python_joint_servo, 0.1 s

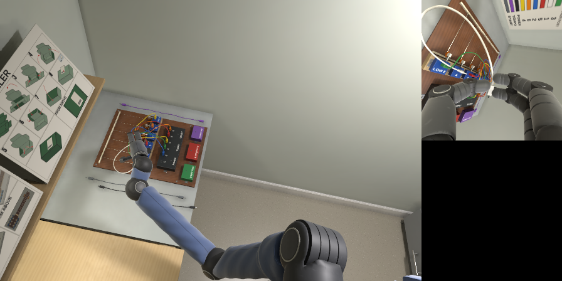R joints 16 5 25 100 60 -51 -37, 705 -760 222, 34 -73 -59, 35 -48 80, 2, tips 0 -14 158, 15 11 160, -15 11 160. Torso joints 934. Base. Camera 391 41 1557, -1 -56 -83, -98 -16 12
arm.servo_j([0.271, 0.081, 0.439, 1.752, 1.046, -0.898, -0.640])
arm.gripper.move(0.002)
arm.move_thumb(0.000, -0.014, 0.158)
arm.move_index(0.015, 0.011, 0.160)
arm.move_middle(-0.015, 0.011, 0.160)
torso.move(0.934)
base.move(0.000, 0.000, 0.000)

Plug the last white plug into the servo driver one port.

arm.servo_j([0.262, 0.025, 0.476, 1.767, 1.036, -0.764, -0.435])
arm.gripper.move(0.000)
arm.move_thumb(0.000, -0.008, 0.155)
arm.move_index(0.015, 0.007, 0.158)
arm.move_middle(-0.015, 0.006, 0.157)
